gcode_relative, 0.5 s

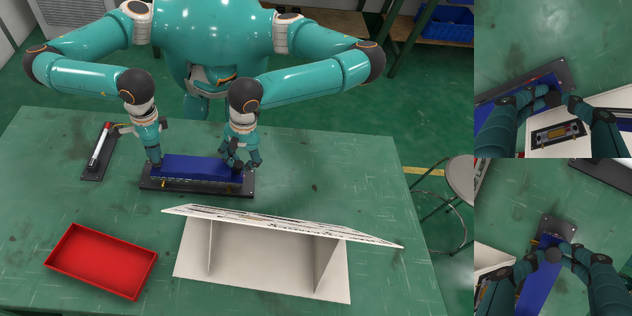R 512 -109 105, 0 -1 -100, -91 -41 0, 19, tips 0 -20 145, 12 17 146, -12 16 146. L 511 112 104, 0 1 -100, 46 89 1, 19, tips 0 20 145, 12 -15 146, -12 -18 146. Base. Camera 971 96 757, -59 1 -81, -6 100 6

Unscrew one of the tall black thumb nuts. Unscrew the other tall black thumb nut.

T1 G91 G1 X0.2 Y0.2 Z-0.1 A0.0 B0.0 C18.8 S30.9
T1 M100 (thumb) 0.0 -13.4 2.8
T1 M100 (index) 0.0 12.5 2.3
T1 M100 (middle) 0.0 12.7 2.3
T2 G91 G1 X-0.4 Y-0.1 Z0.5 A0.0 B0.3 C18.7 S31.0
T2 M100 (thumb) 0.0 14.5 2.1
T2 M100 (index) 0.0 -11.0 1.1
T2 M100 (middle) 0.0 -11.8 1.7
